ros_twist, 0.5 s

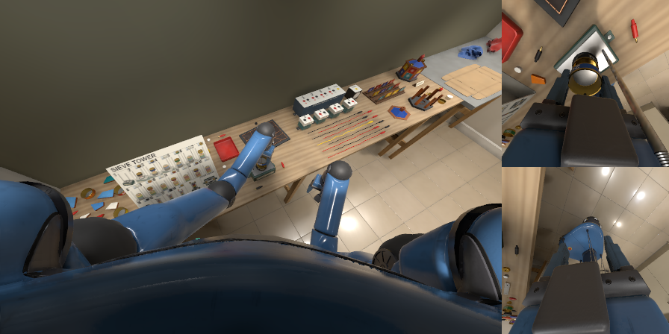R 380 -292 142, 0 0 -100, -43 -90 0, 69. L 561 -34 127, 0 0 -100, -40 -92 0, 58. Base. Camera 96 3 883, 48 2 -87, 5 -100 0

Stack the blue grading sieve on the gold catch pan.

right_twist: {linear: {x: 0.000, y: 0.000, z: 0.000}, angular: {x: 0.00, y: 0.00, z: 0.00}}
right_gripper: {position: 0.069}
left_twist: {linear: {x: 0.000, y: 0.000, z: -0.025}, angular: {x: 0.00, y: 0.01, z: 0.00}}
left_gripper: {position: 0.048}
cmd_vel: {linear: {x: 0.000, y: 0.000}, angular: {z: 0.000}}
